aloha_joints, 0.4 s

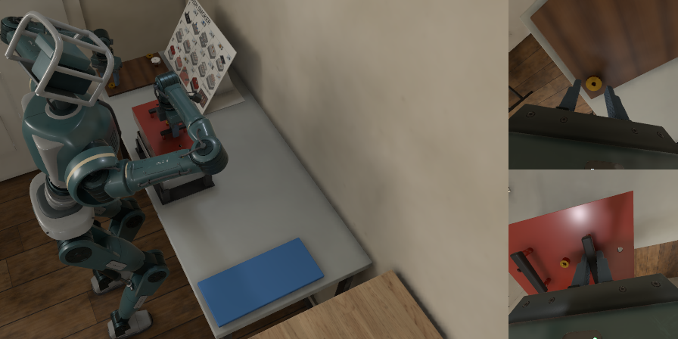R joints 108 25 -88 118 -71 91 94, 329 -41 1046, 1 0 -100, -1 -100 0, 14. L joints 78 107 -99 115 84 -70 54, 258 509 850, 0 1 -100, 71 -71 -1, 44. Torso joints 377. Base. Camera -24 -1195 2319, 31 55 -78, 89 -46 3
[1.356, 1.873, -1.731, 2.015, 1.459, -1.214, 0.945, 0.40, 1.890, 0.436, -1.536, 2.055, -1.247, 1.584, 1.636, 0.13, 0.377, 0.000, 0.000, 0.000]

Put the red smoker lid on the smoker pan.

[1.355, 1.873, -1.732, 2.016, 1.458, -1.213, 0.945, 0.40, 1.815, 0.450, -1.591, 2.099, -1.346, 1.514, 1.651, 0.00, 0.377, 0.000, 0.000, 0.000]
